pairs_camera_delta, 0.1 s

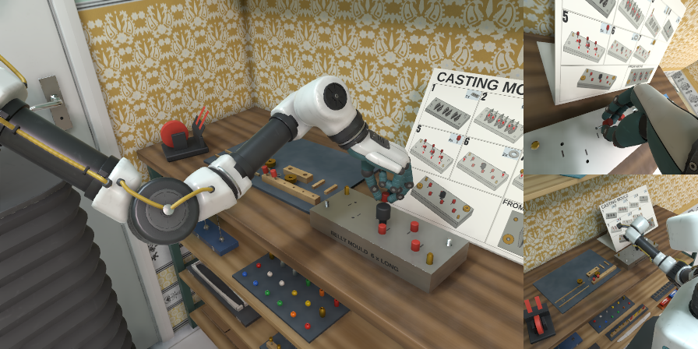R 228 36 774, 12 85 51, 98 -2 -19, 7, tips 15 37 124, 24 58 125, 6 59 125, -10 41 60, -21 40 55. Base. Camera 522, -10 -87 -48

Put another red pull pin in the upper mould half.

position x=+0 y=+1 z=+1 rotation rx=-0.7 ry=+0.6 rz=-1.0 grip=-7 thumb thumb_x=+0 thumb_y=+4 thumb_z=-1 index index_x=+0 index_y=-2 index_z=-1 middle middle_x=+0 middle_y=-2 middle_z=+0 ring ring_x=-1 ring_y=+1 ring_z=-1 little little_x=+0 little_y=+0 little_z=+0 | base forward=+0 left=+0 turn_left=+0.0
